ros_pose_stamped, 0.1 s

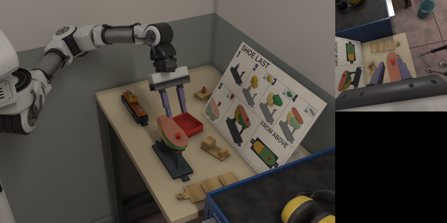R 638 -195 219, -9 -49 -86, -98 19 -1, 36. Base. Camera 43 -969 930, 48 65 -59, 81 -59 -1
pose: {position: {x: 0.6381, y: -0.1955, z: 0.2186}, orientation: {x: 0.612, y: -0.746, z: 0.168, w: 0.199}}
gripper: {position: 0.0362}
base: {forward: 0.0000, left: 0.0000, turn_left: 0.000}

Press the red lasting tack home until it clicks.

pose: {position: {x: 0.6381, y: -0.1955, z: 0.2216}, orientation: {x: 0.612, y: -0.746, z: 0.168, w: 0.199}}
base: {forward: -0.0002, left: 0.0000, turn_left: 0.000}
